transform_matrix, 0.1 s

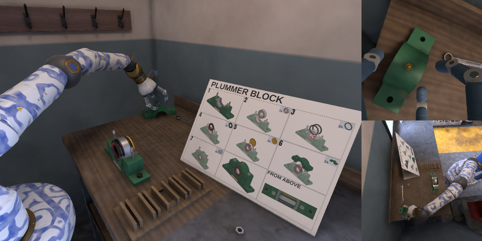R 791 149 927, 49 -25 -84, -50 -87 -3, 74, tips 0 -70 147, 28 16 147, -28 16 147. Base. Camera 51 -475 1292, 75 50 -43, 56 -83 1
matrix: 0.717 -0.496 0.490 0.791 -0.431 -0.868 -0.248 0.149 0.548 -0.033 -0.836 0.927; gripper: 0.074; thumb: 0.000 -0.070 0.147; index: 0.028 0.016 0.147; middle: -0.028 0.016 0.147
base: 0.000 0.000 0.000

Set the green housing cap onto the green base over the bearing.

matrix: 0.718 -0.493 0.490 0.791 -0.429 -0.869 -0.246 0.149 0.548 -0.034 -0.836 0.913
